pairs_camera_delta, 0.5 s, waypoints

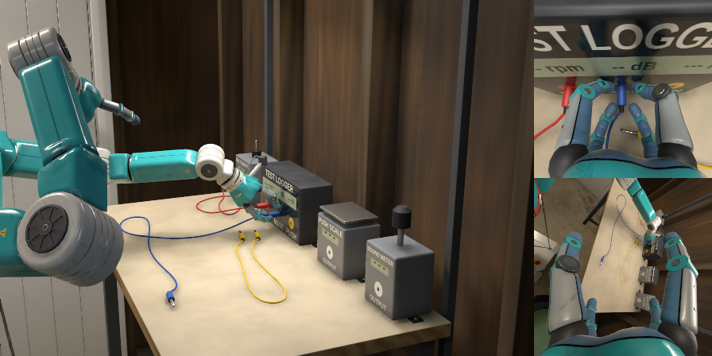R -290 -83 1166, 10 38 92, 98 -18 -3, 126, tips 0 -73 123, 72 0 123, 0 72 123, -72 0 123. L 8 85 1819, 69 58 44, 70 -37 -61, 32, tips 0 25 125, 25 0 125, 0 -21 123, -21 0 123. Base. Camera 632, 0 -96 -27

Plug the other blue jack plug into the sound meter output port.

R: position x=+0 y=+0 z=+0 | L: position x=-5 y=-6 z=-4 rotation rx=-0.3 ry=+0.7 rz=+0.1 grip=-4 thumb thumb_x=+0 thumb_y=-4 thumb_z=-2 index index_x=-4 index_y=+0 index_z=-1 middle middle_x=+0 middle_y=+1 middle_z=-1 ring ring_x=+1 ring_y=+0 ring_z=+0 | base forward=+0 left=+0 turn_left=+0.0
